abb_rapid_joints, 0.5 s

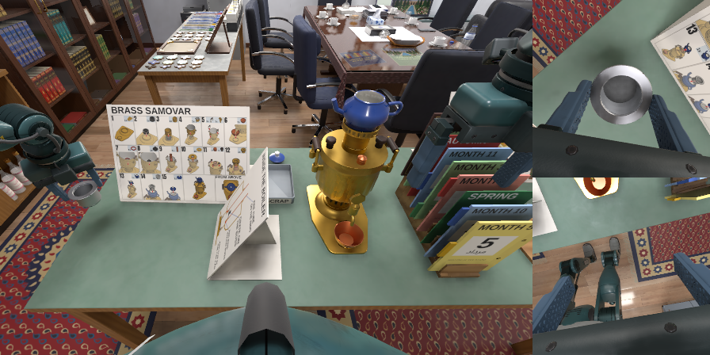R joints 109 66 -84 123 -70 105 -120, 344 -262 381, 0 0 -100, 1 -100 0, 110. L joints 89 64 -103 82 -99 69 -120, 518 459 169, 16 13 -98, 63 -77 0, 64. Torso joints 479. Base. Head 0 45. Camera 111 0 610, 71 0 -70, 0 -100 0
T_ROB_R: MoveAbsJ [109.4,65.9,-84.0,123.4,-70.0,105.1,-119.8], vmax, fine, tool0;
T_ROB_R: g_MoveTo 110.0;
T_ROB_L: MoveAbsJ [88.7,64.5,-103.0,82.1,-99.3,69.4,-120.1], vmax, fine, tool0;
T_ROB_L: g_MoveTo 64.3;
Set_torso [478.7];
Set_base [0.0,0.0,0.0];
Set_head [0.0,44.7];

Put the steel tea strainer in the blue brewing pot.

T_ROB_R: MoveAbsJ [109.5,65.9,-83.9,123.4,-69.9,105.1,-119.7], vmax, fine, tool0;
T_ROB_L: MoveAbsJ [99.5,60.1,-98.3,84.4,-94.8,83.2,-127.6], vmax, fine, tool0;
T_ROB_L: g_MoveTo 54.5;
Set_base [0.0,-0.2,0.0];
Set_head [0.2,44.7];
